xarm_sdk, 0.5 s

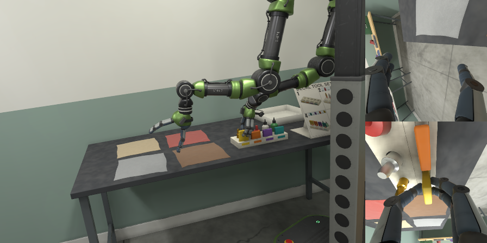R 345 222 873, 9 27 -96, -94 33 1, 10, tips 0 -12 144, 12 15 146, -12 15 147. L 337 696 971, 34 62 -70, -33 -62 -71, 126, tips 0 75 145, 12 -74 147, -12 -74 147. Base. Camera -679 1208 1331, 83 -50 -25, -54 -84 -12
right.set_servo_cartesian([344.9, 222.4, 873.0, 179.5, 16.7, -109.4])
right.set_gripper_position(65)
right.move_thumb(0.0, -11.9, 144.3)
right.move_index(11.5, 14.8, 146.4)
right.move_middle(-11.5, 14.9, 146.8)
left.set_servo_cartesian([336.8, 695.8, 970.6, -134.8, -0.4, -28.5])
left.set_gripper_position(850)
left.move_thumb(0.0, 75.2, 145.4)
left.move_index(11.5, -74.1, 146.5)
left.move_middle(-11.5, -74.1, 146.5)
base.move(0.0, 0.0, 0.0)

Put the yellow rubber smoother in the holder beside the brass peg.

right.set_servo_cartesian([345.5, 225.3, 866.6, 179.3, 14.0, -109.5])
right.set_gripper_position(0)
right.move_thumb(0.0, 2.1, 138.3)
right.move_index(11.5, -0.4, 140.2)
right.move_middle(-11.5, 3.3, 142.9)
left.set_servo_cartesian([336.9, 695.6, 970.7, -134.8, -0.3, -28.5])
base.move(0.1, 0.1, 0.0)
